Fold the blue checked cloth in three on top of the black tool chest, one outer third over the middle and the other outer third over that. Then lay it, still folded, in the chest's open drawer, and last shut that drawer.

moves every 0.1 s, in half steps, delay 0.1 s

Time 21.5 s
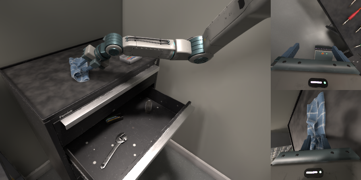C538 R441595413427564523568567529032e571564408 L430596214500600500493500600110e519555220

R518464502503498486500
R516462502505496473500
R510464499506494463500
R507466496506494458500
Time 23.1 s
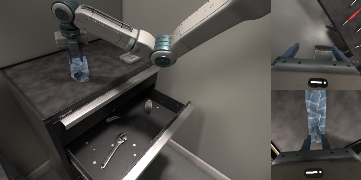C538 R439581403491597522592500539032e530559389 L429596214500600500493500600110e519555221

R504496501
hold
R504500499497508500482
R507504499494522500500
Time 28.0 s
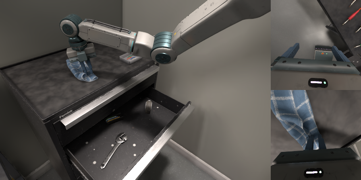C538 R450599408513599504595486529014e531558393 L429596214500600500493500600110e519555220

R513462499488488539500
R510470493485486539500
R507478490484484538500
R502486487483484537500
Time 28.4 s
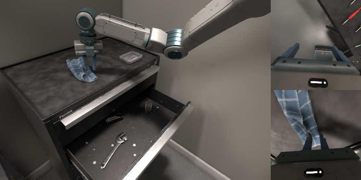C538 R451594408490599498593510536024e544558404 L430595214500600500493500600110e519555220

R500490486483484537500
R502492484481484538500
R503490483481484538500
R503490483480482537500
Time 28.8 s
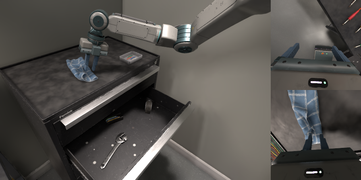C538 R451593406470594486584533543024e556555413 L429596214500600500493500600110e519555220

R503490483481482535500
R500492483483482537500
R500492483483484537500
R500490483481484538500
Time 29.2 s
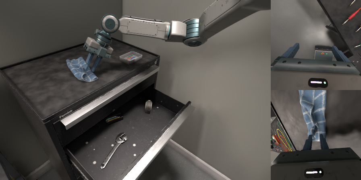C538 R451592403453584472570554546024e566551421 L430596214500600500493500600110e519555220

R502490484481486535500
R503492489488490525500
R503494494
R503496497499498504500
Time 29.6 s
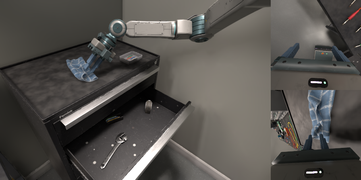C538 R451591401442572461556569545024e573547425 L430596214500600500493500600110e519555220

hold
hold
R501496499
R499498496
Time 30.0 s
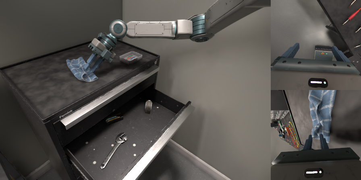C538 R451591401441571460555571545024e574547425 L430596214500600500493500600110e519555220

R492504491
R486510486
R483514483
R485514484
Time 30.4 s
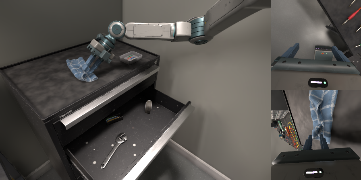C538 R449592400441571460554571545024e573549424 L430596214500600500493500600110e519555220

R485514487
R490510490
hold
hold
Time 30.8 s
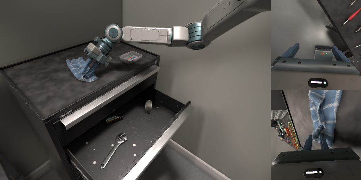C538 R446595398442571460555571545024e570554419 L430596214500600500493500600110e519555220

hold
R503496497500500500476
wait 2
R501496499
hold
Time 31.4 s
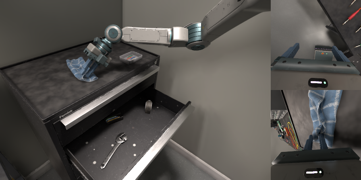C538 R446595397442571460555570545009e570554419 L430596214500600500493500600110e519555220

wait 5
R503496497501500499500
R507490496510500490500
R511482492519502479500
R514478492524504471500
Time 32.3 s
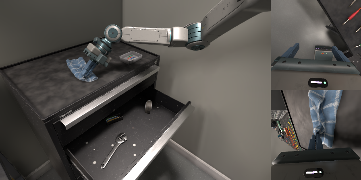C538 R446595397442571460555570545002e569554419 L430596214500600500493500600110e519555220

R516476490527504465500
R516478493527504465500
R517480495529504464500
R520486500530504465500
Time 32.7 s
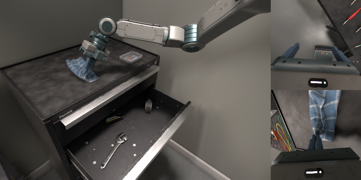C538 R449592396456586474567551554002e563556415 L430596214500600500493500600110e519555220

R521490502529502464500
R523496503527502465500
R524498504527502465500
R524500504529502464500
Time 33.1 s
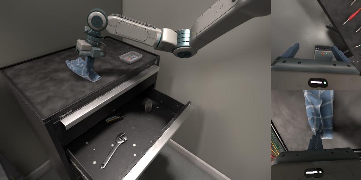C538 R452591397475596489577526559002e553559408 L430596214500600500493500600110e519555220

R523498506527502465500
R516496502520502475500
hold
hold
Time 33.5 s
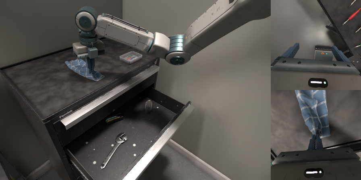C538 R455591398494600504580502560002e545562399 L430596214500600500493500600110e519555220

hold
hold
R506502500511496494500
R507504499526494489500
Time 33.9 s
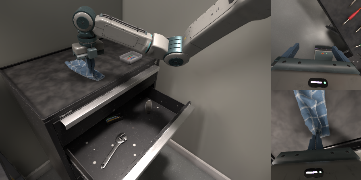C538 R455591398496600506580500560002e544563397 L430596214500600500493500600110e519555220

R507506499536492485500
R509506497540492483500
R510506499541490482500
R511506500538490482500
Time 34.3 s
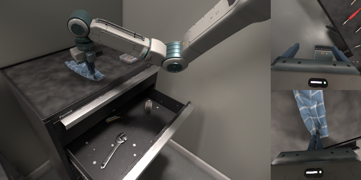C538 R456592398502598522577484562002e541566389 L430596214500600500493500600110e519555220

R513508502531490483500
R517512503523492483500
R518518504517492483500
R518518504516492485500
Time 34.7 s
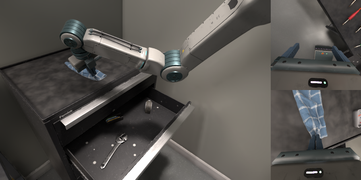C538 R458594398510591540571465561002e539570379 L430596214500600500493500600110e519555220

R513512504510494490500
R508504500506496494500
R504498501
hold
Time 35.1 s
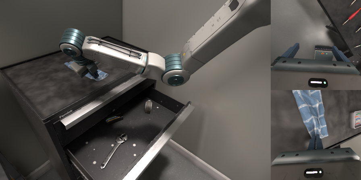C538 R460597399515587547566456561002e540571375 L430596214500600500493500600110e519555220

hold
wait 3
R501498501
hold
hold
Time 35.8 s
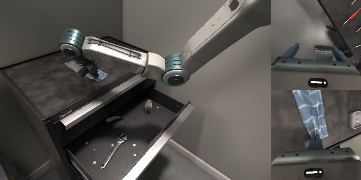C538 R460597399515587547566456561002e540571375 L430596214500600500493500600110e519555220

hold
R503498500487500504500
R503500500476500510500
R503502500465500512500
R504504501462500512500
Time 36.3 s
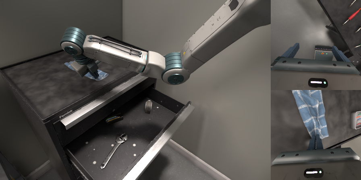C538 R460597399513590542567461563002e540571379 L430596214500600500493500600110e519555220

R504504501462500512500
R503504500460498514500
R503508497462498512500
R504512499463498511500
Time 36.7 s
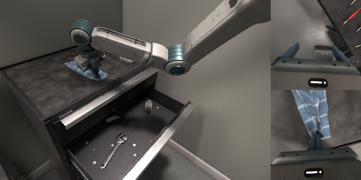C538 R460598400506598521569480570002e544567390 L430596214500600500493500600110e519555220

R504512499473498507500
hold
hold
hold
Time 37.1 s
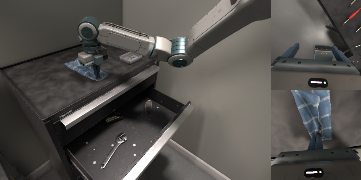C538 R460600400501600505568496573002e548564398 L430595214500600500493500600110e519555220

hold
R503504497500500500528
hold
hold
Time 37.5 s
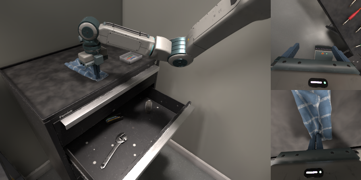C538 R460600400501600504569497573002e548564398 L430596214500600500493500600110e519555220

hold
hold
hold
hold
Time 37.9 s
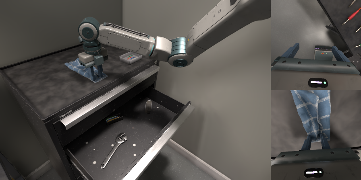C538 R460600400501600504568497573030e548564398 L430596214500600500493500600110e519555220

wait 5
R503488500
R503470500
R498448510506498506500
R490432524511496517500
R485424539520496528500
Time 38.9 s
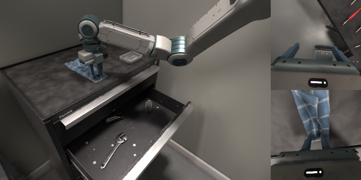C538 R460598400501600504568497573030e548563400 L430596214500600500493500600110e519555220

R481422549524494536500
R484434544522496531500
R490458527514496520500
R496482510
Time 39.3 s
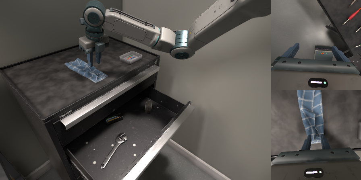C538 R457585407483597516566500575030e552559408 L430596214500600500493500600110e519555220

hold
hold
hold
hold
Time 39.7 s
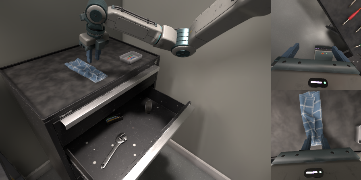C538 R456583409479596518566500575030e553558409 L430596214500600500493500600110e519555220

hold
R504496499
R504496499
hold
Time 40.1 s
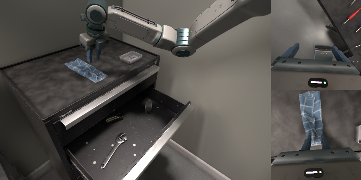C538 R456583409479596518566500575030e553558409 L430596214500600500493500600110e519555220

hold
R487508493486498503500
R472520488473496507500
R461528485462494510500
R456532484457492511500
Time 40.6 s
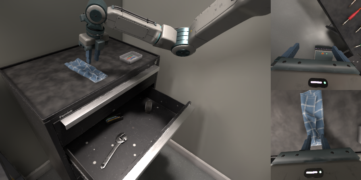C538 R454584408478597512565506576030e553557410 L430596214500600500493500600110e519555220

R458532485457492511500
R459534487460494511500
R473536495472496508500
R489538503
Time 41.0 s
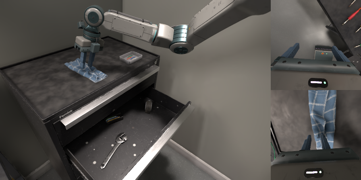C538 R447590406473595487561528574030e551555411 L430596214500600500493500600110e519555220

R508530514
R521516524499500501500
R531502531
R534494534
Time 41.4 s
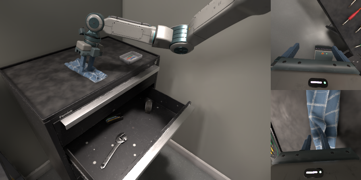C538 R446596408471594480560534573030e552555412 L430596214500600500493500600110e519555220

R535478527
R531462520
R523464509
hold
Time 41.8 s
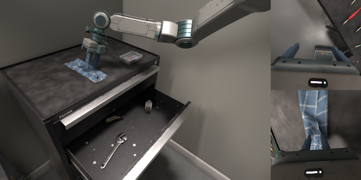C538 R451594413470593480559534573030e558551418 L430596214500600500493500600110e519555220

R506492500
hold
hold
hold
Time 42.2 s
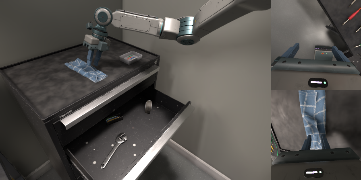C538 R452592414471593480560534573030e559549420 L430596214500600500493500600110e519555220

hold
R507490490511500494540
R510482482524500488540
R512478475534500483540
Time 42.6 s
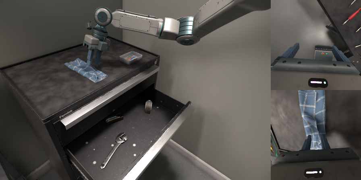C538 R453591413472594483560531574030e559549420 L430596214500600500493500600110e519555220

R513476473536502482540
R513476473536502482540
R514476475533502482534
R511482483524502488500
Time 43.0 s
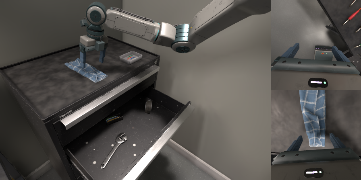C538 R454588409482598503563509577101e553555413 L430596214500600500493500600110e519555220

hold
R504494496506500497500
hold
hold
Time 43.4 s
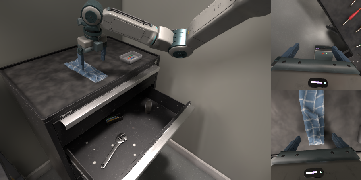C538 R455586408486598511563500577104e550558407 L430596214500600500493500600110e519555220

hold
R496508501492500489503
R493520504483498480500
R489534506480498477500
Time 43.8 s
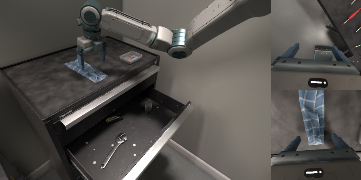C538 R455587408490599509563500577104e549558406 L430596214500600500493500600110e519555220

R491542503485498481500
R494548503
R499548501496500496500
R501542499
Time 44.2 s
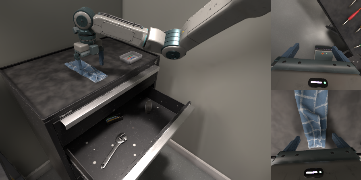C538 R453595409500600500562500578107e542558403 L429596214500600500493500600110e519555220

R504532499
R503518500
hold
R501500499
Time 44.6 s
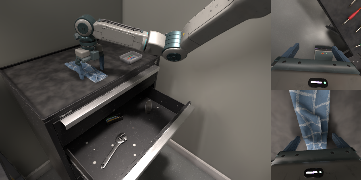C538 R453601409500600500562500578107e543559401 L430596214500600500493500600110e519555220

hold
hold
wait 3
R500496497
hold
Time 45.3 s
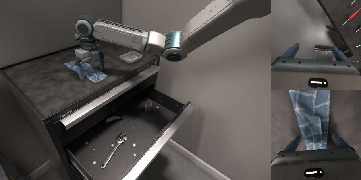C538 R453601409500600500562500578107e543559401 L430596214500600500493500600110e519555220

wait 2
R501496499500500500460
R501496499500500500460
R501496499500500500460
R503496497
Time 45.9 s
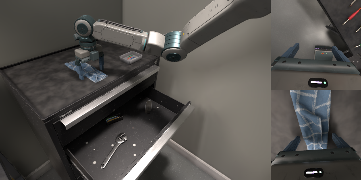C538 R453601409500600500563500578107e542559401 L430596214500600500493500600110e519555220

R503496497500500500460
R503496497500500500460
R504496499500500500490
R504496499500500500490
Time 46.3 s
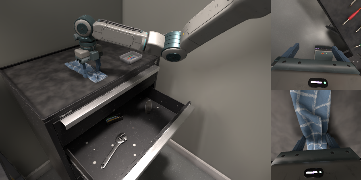C538 R453601409500600500562500578067e542559401 L430596214500600500493500600110e519555220

R503496500500500500490
R501496499500500500490
R501496499501500501490
R503496497501500501490
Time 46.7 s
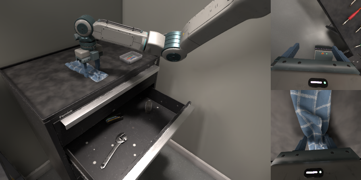C538 R453601409500600499562500578057e542559401 L430596214500600500493500600110e519555220

R503498497500500500490
R503496497500500500490
R501496499500500500490
R501496499500500500490
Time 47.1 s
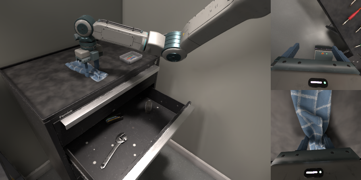C538 R453601409500600500562500578047e542559401 L430596214500600500493500600110e519555220

R501498499500500500490
R503496497500500500490
R503496497500500500490
R504496499500500500490
hold
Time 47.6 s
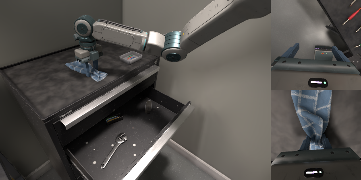C538 R453601409500600500562500578037e542559401 L430596214500600500493500600110e519555220

hold
R501496499501500501490
R501496499501500501490
R501496499500500500491
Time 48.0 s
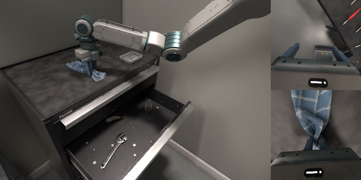C538 R453601409500600500562500578017e542559401 L430596214500600500493500600110e519555220

R503496497500500500491
hold
hold
hold
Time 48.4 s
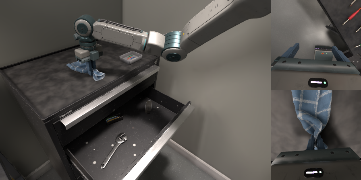C538 R453601409500600500562500578008e542559401 L430596214500600500493500600110e519555220

hold
R501498499
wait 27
R503494497
R503476497
R503456497
R507432496503500503500
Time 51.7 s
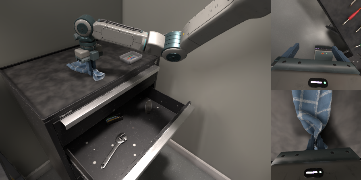C538 R453600409500600500562500578008e542559401 L430596214500600500493500600110e519555220

R511416492507500507500
R520402486510500513500
R521400482511500514500
R517424486
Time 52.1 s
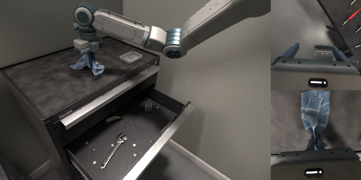C538 R453590408498600502563500578008e544557405 L429596214500600500493500600110e519555220

R511460492504500504500
hold
hold
hold
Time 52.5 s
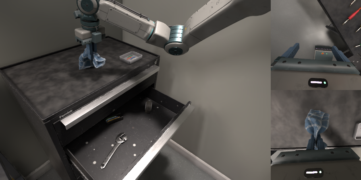C538 R456579406492599507562500578008e545555408 L430596214500600500493500600110e519555220

hold
hold
R524496502504484499500
R545496506509468494500
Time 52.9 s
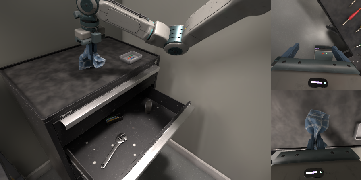C538 R456579406492599506562500578008e545555408 L430596214500600500493500600110e519555220

R562496509513456493500
R568496512513454493500
R568496512513454493500
R568496512511454492500
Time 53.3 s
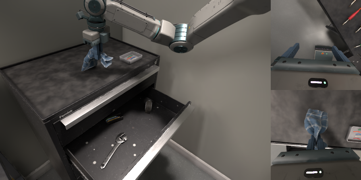C538 R464579408494599511545493589008e552554413 L430596214500600500493500600110e519555220

R566496511513454490500
R566496511513452490500
R566496511514452492500
R566496511513452493500
